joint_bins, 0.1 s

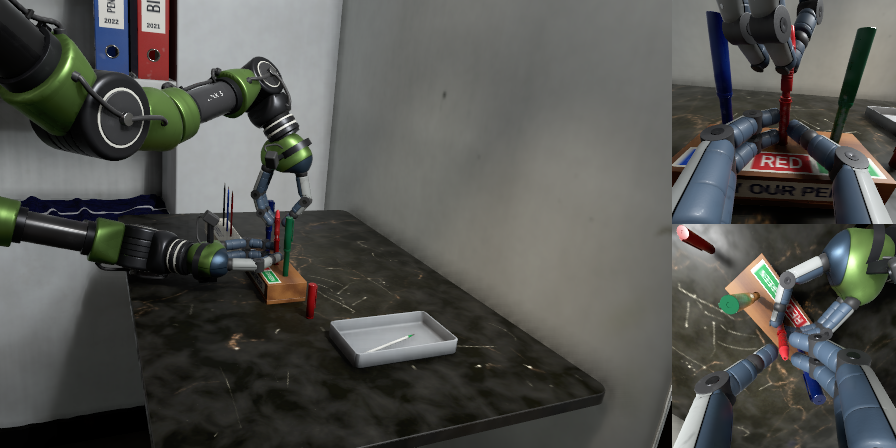R joints -46 45 56 -36 -92 -111, 568 205 883, -6 -1 -100, -88 47 5, 11, tips 0 -14 146, 12 14 147, -12 14 147. L joints 6 -16 91 106 -43 -23, 560 197 814, 100 9 0, 9 -100 -1, 4, tips 0 10 145, 12 -11 147, -12 -10 146. Torso joints 570. Base. Camera 347 -709 1161, 33 90 -29, 94 -31 9

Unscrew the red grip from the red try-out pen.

128 128 128 128 128 128 10 128 131 128 128 124 128 128 124 128 128 128 128 128 128 128 0 128 128 128 128 128 128 128 128 128 128 128 128 128
